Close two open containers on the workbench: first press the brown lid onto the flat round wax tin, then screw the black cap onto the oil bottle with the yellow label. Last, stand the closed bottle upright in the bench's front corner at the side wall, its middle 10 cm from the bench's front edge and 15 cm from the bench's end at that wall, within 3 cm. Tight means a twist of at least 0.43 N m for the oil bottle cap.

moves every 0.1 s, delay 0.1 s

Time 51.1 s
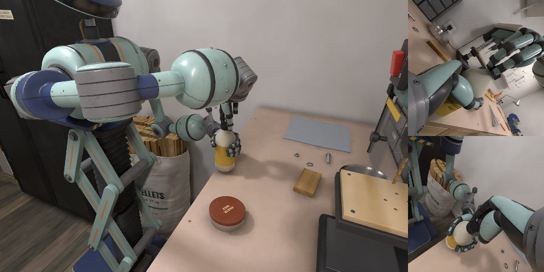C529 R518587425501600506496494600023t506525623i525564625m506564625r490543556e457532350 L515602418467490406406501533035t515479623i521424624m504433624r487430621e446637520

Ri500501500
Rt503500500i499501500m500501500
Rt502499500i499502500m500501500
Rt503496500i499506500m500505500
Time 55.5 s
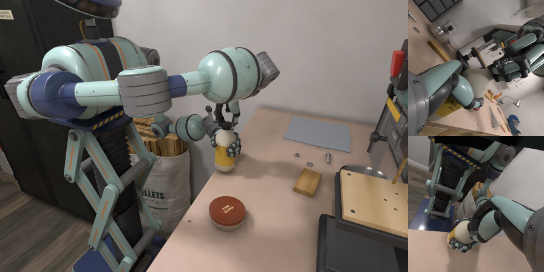C529 R518587425500600504433497574026t515526624i524568625m506568625r490540562e468537366 L515602418468489406405501532035t515479623i521424624m504434624r487430621e445637520

Rt503528490
Rr500500497
hold
Rt502522493i497486496m500490497r500501497
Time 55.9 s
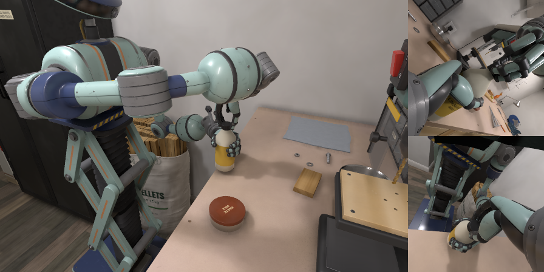C529 R518587425500600504433497574026t515526624i525567626m506567625r490540559e468537366 L515602418468489406405501532035t515479623i521424624m504434624r487430621e445637520

hold
R497498500
R496498500r500501499
hold
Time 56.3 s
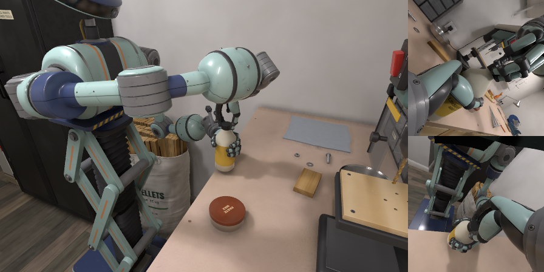C529 R518587424500600504433497574027t514526624i524567626m507568625r490541557e467537366 L515602418468489406405501532035t515479623i521424624m504434624r486430621e445637520

hold
Rt503523493r500501499 L499499501
hold
R498499501500510500500
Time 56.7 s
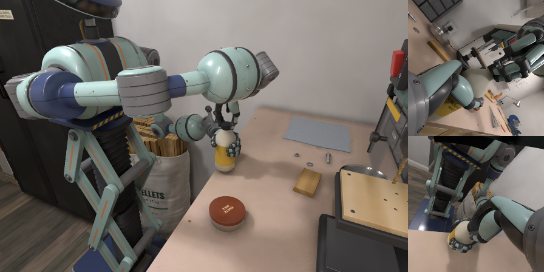C529 R518587425500600504434497575027t514525624i524567626m507568625r490543556e467537366 L515602418468489406405501532035t515479623i521424624m504434624r486430621e445637520

R498499500500528500500
R498499499500541500500t503525492m499489496r500501500
R498499499500545500500t507526492i498486496m499488495
R498499500500537500500t512529490i498486495m499485494 Lt502477496m501502499r501503499
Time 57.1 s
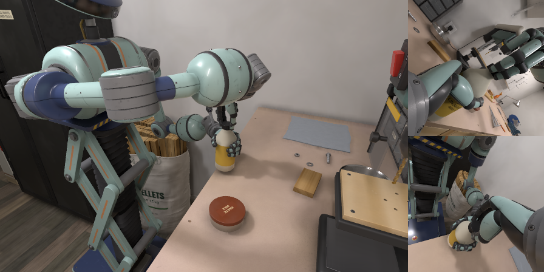C529 R518587424500600503476497597024t505527623i524565625m507569625r490543556e460534354 L515602418467489406406501533035t515479623i521424624m504434624r486430621e446637520

R499499501501520500500t516530489i497486495m499483493
Rt520530490
Rt522530489m498482493
Rt523531489
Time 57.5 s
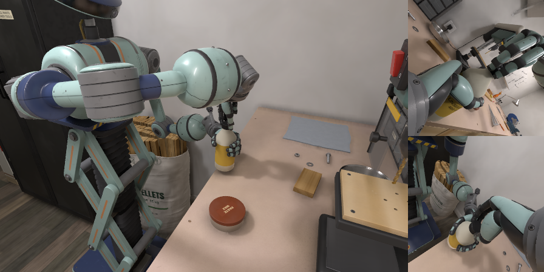C529 R518587425499600504491496600023t503528623i525563625m508569625r490544556e458532351 L515602418466489407406500534035t515479623i521424624m505434624r487430621e447637520

R500499499499505499500t524531489
R499499499499511499500t525531488
R499499500500512499500
Rt526532487i496486495m498482492
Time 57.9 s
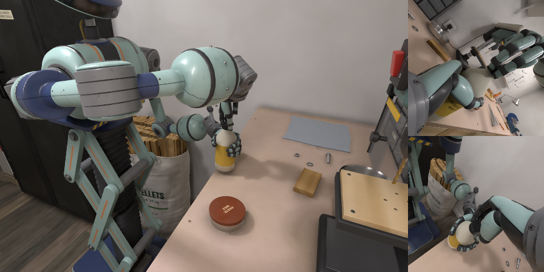C529 R517587425500600504501496600023t504528623i525563625m507569625r490544556e456531349 L515602418466489407406500534035t515479623i521424624m505434624r487430621e447637520

hold
hold
Rt513517496i498493498m499490497
Rt499500500i500499500m500499500
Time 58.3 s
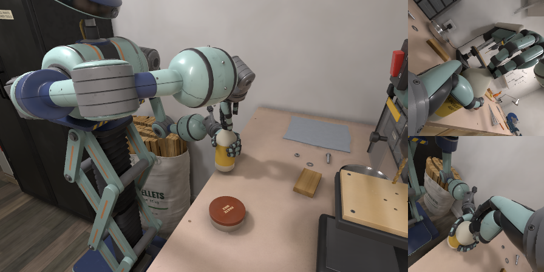C529 R518587425500600504501496600024t505527623i525563625m507569625r490544556e456531349 L515602418466489407406500534035t515479623i521424624m505434623r487430620e447637520

Ri500501500m500501500
Rt501499500 L497499501500498499500
R500499500499502500500i500501500
Rt502499500i500501500m500500499
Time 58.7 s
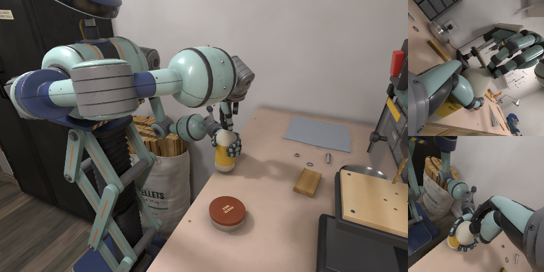C529 R517587425500600504503496600028t503526623i526565625m508572626r490544556e456530349 L515602418467489406406500534035t516479623i521424624m505434623r487430620e446637520

Rt502495500i499505500m500504500
Rt507490501i500510500m499508500r500498504
Rt508489501i499514499m499510500r500499505
Rt507490501i498514500m499510500r500499505
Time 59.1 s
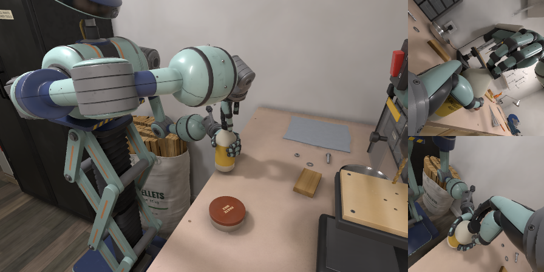C529 R518587424500600503503497600045t510517624i525575625m507579625r490542559e456530349 L515602418467489406406501533035t515479623i521424624m505434623r487430620e446637520

Rt505494500i498508500r500499505
Ri499502501m500502500r500499505
Rt502499500m500499500r500499504
Ri500499500m500498500
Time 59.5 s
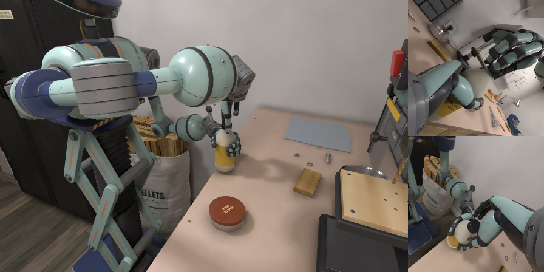C529 R518587424500600503503497600056t515511624i524582626m507583625r490541565e456530349 L515602418467489406405501533035t515479623i521424624m505434623r487430620e446637520

Rr500499501
hold
R498495500
R498486500
R496476498500500498500
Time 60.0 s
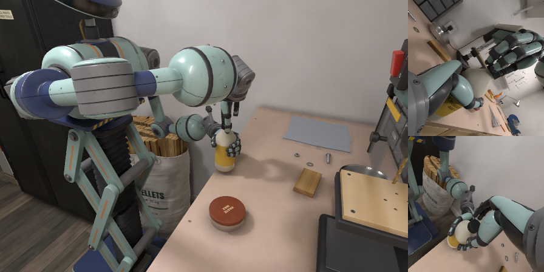C529 R518586424500600503503497600056t515511624i524582625m507583625r490540566e456529349 L515602418467489406405501533035t515479623i521424624m505434623r487430620e446637520

R493469495501500495500
R488472487502500491500 L502498506500498499500
R484483479503500486500 L508498515500496499500
R481493474503500483500 L516498526500493500500
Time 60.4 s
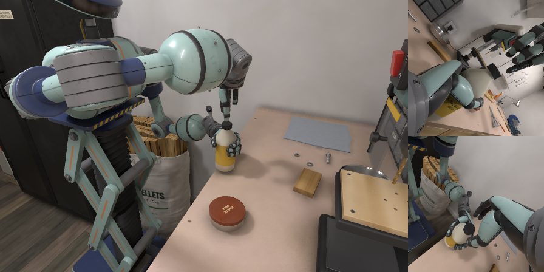C529 R515575419513599506503494600056t515511624i524582625m507583625r490540566e447525341 L517602421470489405405501530035t515479623i521424624m505434623r487430620e445637522

R480496472503500482500 L523498536500490500500
R480497472503499482500 L527498544500488500500
R481498473504499482500 L528498546500487499500
R481499474504499483500 L528498545500487499500
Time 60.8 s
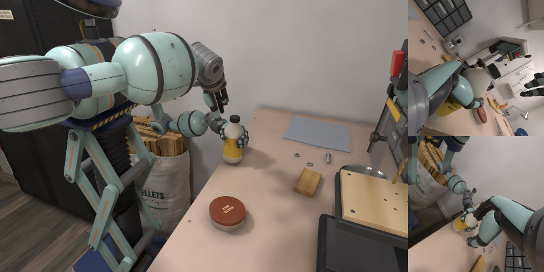C529 R509573409535593510501489599056t515511624i524582625m507583625r490540566e429529326 L527602435483489402401501517035t515479623i521424624m505434623r487430620e443635529

R481498473504500483500 L528498544500487499500e505498504
R483498475503500484500 L528498544500488500500
R486499480502500487500 L528498544499488500500
R490500488501500492500 L529498545499487500500
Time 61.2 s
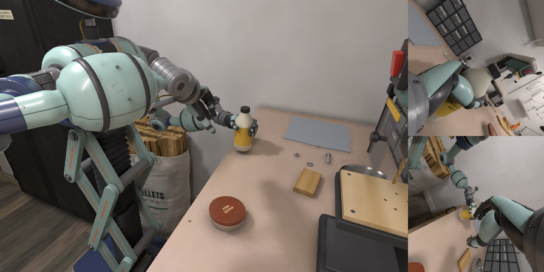C529 R503572397558580515497484599056t515511624i524582625m507583625r490540566e412537317 L541601455503489401400502497035t515479623i521424624m505434623r487430620e442633533

L529499545500487500500
R498499501 L529499544500487500500
L529498544500487499500
L528498543500487499500
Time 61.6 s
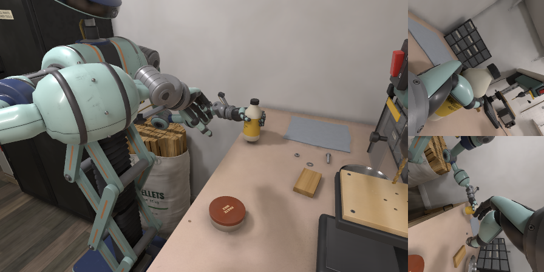C529 R502572396560578515497483599056t515511624i524582625m507583625r490540566e410538316 L553601472519488403402502480035t515479623i521424624m505434623r487430620e443632536

L528498543500487499500
L528498543499488500500
L528498544499488500500
L528498544500487500500t503476495r500501500
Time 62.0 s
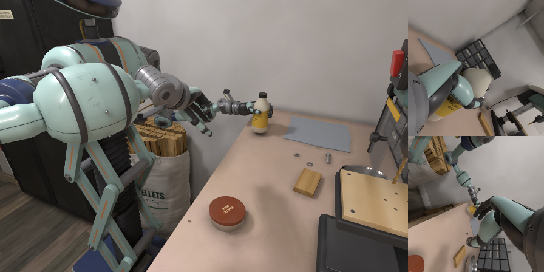C529 R502572396560578515497483599056t515511624i524582625m507583625r490540566e410538316 L566601490536488408407502464035t515479623i521424624m505434623r487430620e447631537

L528498543500487500500
L528498543500487500500
L528499543500487500500
L526498541500488500500
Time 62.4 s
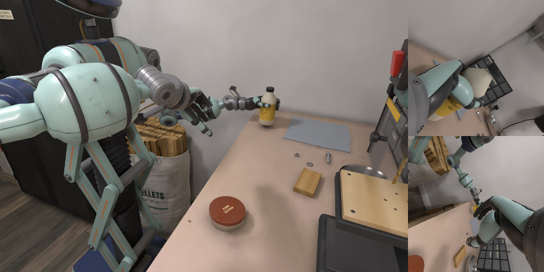C529 R502572396560578515497483599056t515511624i524582625m507583625r490540566e410538316 L579601508552488416415502447035t515479623i521424624m505434623r487429621e454629538

L523498536500489500500
L518502528500491500500
L511507518500494500500e518498492
L505510510
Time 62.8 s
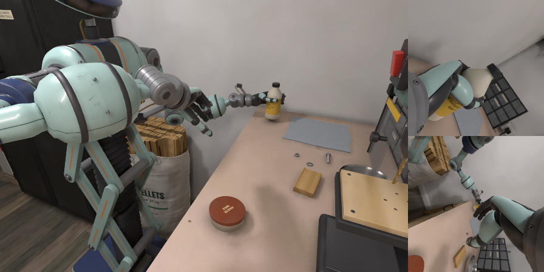C529 R502572396560578515497483599056t515511624i524582625m507583625r490540566e410538316 L590602523564487424424503435035t515479623i521424624m505434623r487429621e460628538

L500511504
L498508501500499500500
L498506500
hold
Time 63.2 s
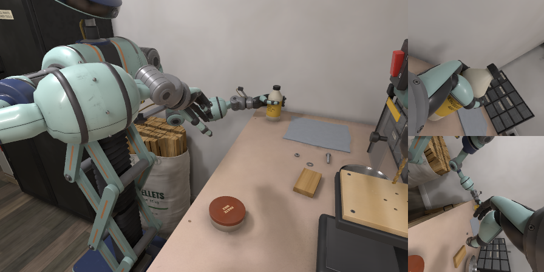C529 R502572396560578515497483599056t515511624i524582625m507583625r490540566e410538316 L590606524565487425425502434035t515479623i521424624m505434623r487429621e459629537

L498501500
L498501500
hold
hold
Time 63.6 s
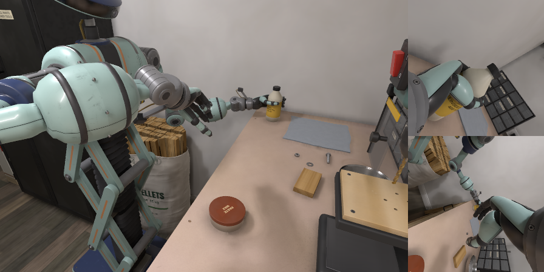C529 R502572396560578515497483599056t515511624i524582625m507583625r490540566e410538316 L590606524565487425425503434035t516479623i521424624m505434623r487430621e459629537

hold
hold
hold
R499499502
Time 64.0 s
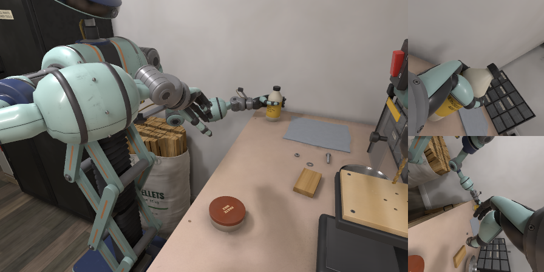C529 R502572396560578515497483599056t515511624i524582625m507583625r490540566e410538316 L590606524565487425425502434035t516479623i521424624m505434623r487430621e459629537

hold
hold
hold
L498501500t501488498i500509499m500501499r500501500
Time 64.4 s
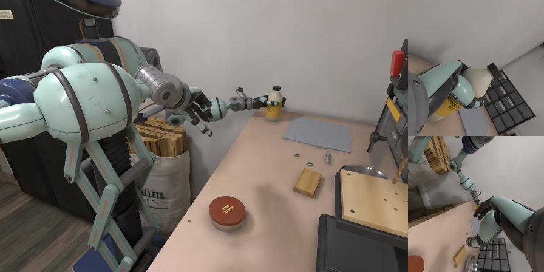C529 R502572396560578515497483599056t515511624i524582625m507583625r490540566e410538316 L590606524565487425425502434035t516479623i521424624m505434623r487430621e459629537

Lt499500500i500501500m500501500r500500501
L498502500t500501500i500499500m500499500r500499500
hold
L498501500t500499500m500498500r500499499
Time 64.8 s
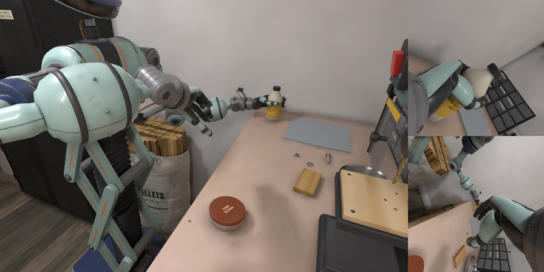C529 R502572396560578515497483599056t515511624i524582625m507583625r490540566e410538316 L590606524565487425425503434039t516482624i521422624m505433624r487429621e459629537

Lt499500500i499500500m500498500r500498500
Lt499504500i500496500m500495500r500494500
Lt499510500i500491501m500487501r500488501
Lt498515500i500487501m500483501r500485501
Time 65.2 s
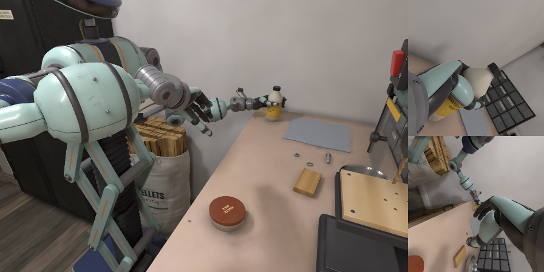C529 R502572396560578515497483599056t515511624i524582625m507583625r490540566e410538316 L590607523565488425425502434049t516486624i521417624m505427624r487422621e459629537

Lt499514501i500485501m499482502r500486501
Lt500512501i500488501m499484501r500487500
Lt500510500i500491500m500487500r500488500
L496499503t500510500i500493499m500488500r501490500
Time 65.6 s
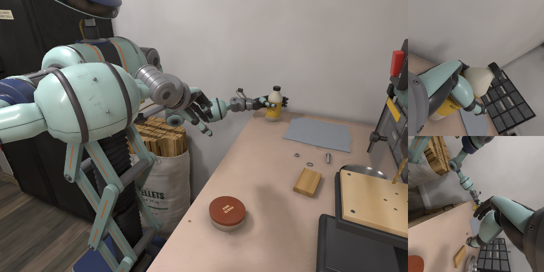C529 R502572396560578515497483599056t515511624i524582625m507583625r490540566e410538316 L590607523565487425425502434082t515501625i521401626m504408626r487407622e459629536

L493499507t500508499i500494499m500490500r501492500
L488497512r500494500
L483495518
L477492526501500501500i499500500
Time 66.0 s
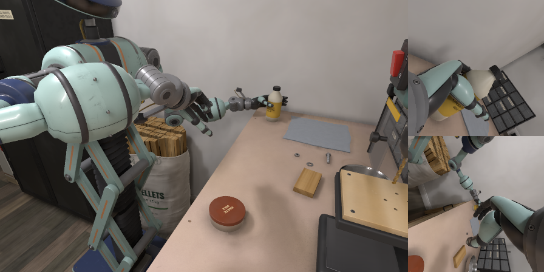C529 R502572396560578515497483599056t515511624i524582625m507583625r490540566e410538316 L587606527565487425425502434096t515511623i521395624m504396626r488396622e455629539

L473490531503500502500i500501500
L478485526507500506500e490484531
L485480517511500510500e499481531
L491477510513500512500e509483523
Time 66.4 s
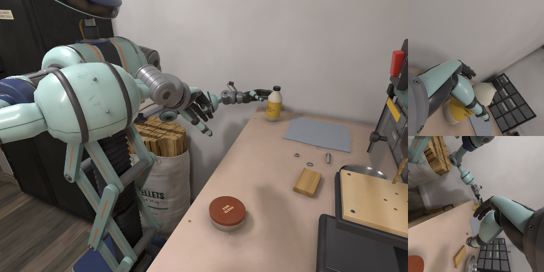C529 R502572396560578515497483599056t515511624i524582625m507583625r490540566e410538316 L578600538565501424424502435096t515511623i521396625m504396626r487395622e447623551

R499500500 L494480507513500512500
L496479506513499512500
L495478507514499513500
L494477507514500513500
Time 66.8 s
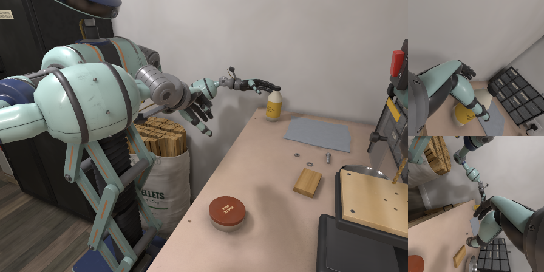C529 R502572396560578515497483599056t515511624i524582625m507583625r490540566e410538316 L576593540563527427424501435096t515511623i521396625m504396626r487395622e451617559

L494477506514500513500
L494478506514499512500
L495479505513500512500
L496481503511500510500
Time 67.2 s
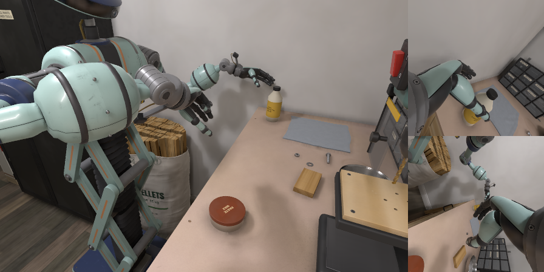C529 R502572396560578515497483599056t515511624i524582625m507583625r490540566e410538316 L574586542557549435425501434096t515511623i521396625m504396626r487395622e457606568

L497486503509500508500
L497492502505500505500
hold
hold
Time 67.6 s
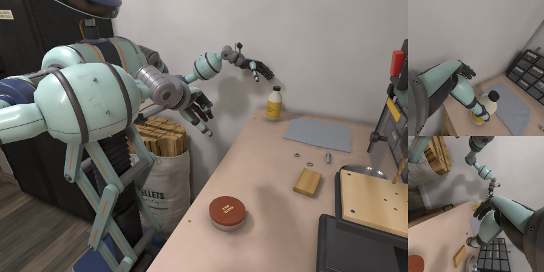C529 R502572396560578515497483599056t515511624i524582625m507583625r490540566e410538316 L573582543552561441425500434096t515511623i521396625m504396626r487395622e460599572

hold
hold
hold
hold
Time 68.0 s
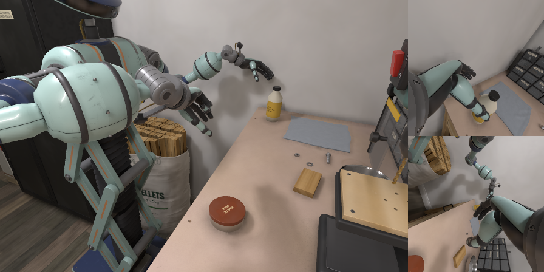C529 R502572396560578515497483599056t515511624i524582625m507583625r490540566e410538316 L573582543552561440425500434096t515511623i521396625m504396626r487395622e460599572

L498500500
hold
hold
hold
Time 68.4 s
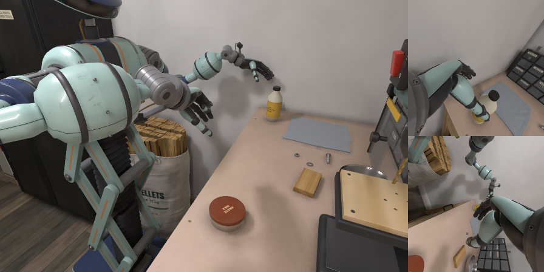C529 R502572396560578515497483599056t515511624i524582625m507583625r490540566e410538316 L573582543552561440425500434096t515511623i521396625m504396626r487395622e460599572

done
